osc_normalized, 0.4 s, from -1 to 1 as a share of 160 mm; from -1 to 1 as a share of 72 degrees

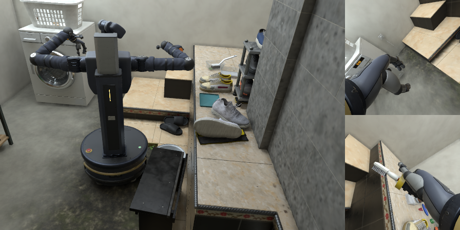R 412 -570 839, 15 -50 -85, 71 -54 44, 0, tips 66 96 78, 21 45 89, 5 40 84, -11 39 79, -29 45 71. L 489 241 836, 0 0 -100, -87 49 0, 50, tips 15 -14 124, 23 -79 125, 6 -79 125, -10 -40 66, -22 -39 60. Base. Camera -1679 -91 1564, 83 -18 -53, -18 -98 6

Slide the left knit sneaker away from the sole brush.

[0.322, 0.583, -0.019, 0.135, 0.035, 0.113, 1.00, 0.000, 0.000, 0.000, 0.000, 0.000, 0.000, 0.000, 0.002, 0.008, 0.000, 0.000, 0.000, 0.000, 0.000, 0.000, 0.000, 0.000, 0.000, 0.000, 0.000, 0.000, -0.04, 0.000, 0.000, 0.000, 0.000, 0.000, 0.000, 0.000, 0.000, 0.000, 0.000, 0.000, 0.000, 0.000, 0.000, 0.000, 0.000, 0.000, 0.000]
